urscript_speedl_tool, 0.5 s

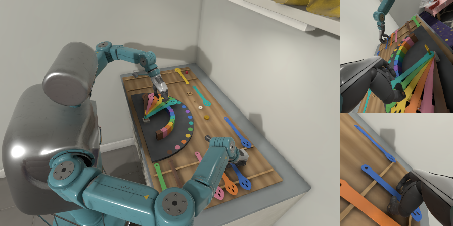R 274 706 448, 0 100 0, 95 0 32, 13, tips 18 27 107, 17 67 108, 6 43 74. L -42 637 809, 2 100 2, -70 0 71, 13, tips 18 -27 106, 17 -67 108, 6 -43 74. Base. Camera 719, 1 67 74, 100 -1 0

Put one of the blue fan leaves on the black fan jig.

speedl(in_tool([0.001, 0.000, 0.003, 0.00, 0.00, 0.00]), a=5) # right
rq_move(237) # right
set_thumb([0.000, 0.002, -0.002]) # right
set_index([0.001, -0.009, -0.002]) # right
set_middle([0.000, 0.000, 0.000]) # right
speedl(in_tool([-0.115, 0.145, 0.003, -0.02, 0.02, -0.66]), a=5) # left
rq_move(222) # left
set_thumb([0.000, 0.000, 0.000]) # left
set_index([0.000, 0.000, 0.000]) # left
set_middle([0.000, 0.000, 0.000]) # left
set_base([0.000, 0.000, 0.000])
